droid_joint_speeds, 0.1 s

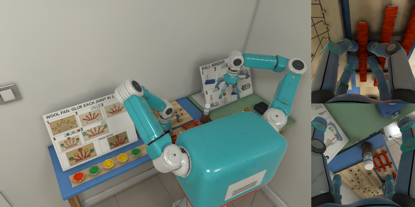R joints 112 81 -82 118 118 -92 -51, 378 -273 1019, -1 0 -100, -37 93 0, 126, tips 0 -73 123, 72 0 123, 0 72 123, -72 0 123. L joints 122 41 -122 119 -72 45 -45, 376 125 819, 0 0 -100, -62 -78 0, 23, tips 0 18 123, 19 0 123, 0 -19 123, -19 0 123. Torso joints 337. Base. Camera -418 555 1834, 69 -32 -65, -41 -91 2

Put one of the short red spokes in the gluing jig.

[0.00, 0.00, 0.00, 0.00, 0.00, 0.00, 0.00, 0.00, 0.000, 0.000, 0.000, 0.000, 0.000, 0.000, 0.000, 0.000, 0.000, 0.000, 0.000, 0.000, 0.00, 0.00, 0.00, 0.00, 0.00, 0.00, 0.00, 0.95, 0.000, 0.000, 0.000, 0.011, 0.000, 0.003, 0.000, 0.000, 0.000, 0.000, 0.000, 0.000, 0.000, 0.000, 0.000, 0.00]
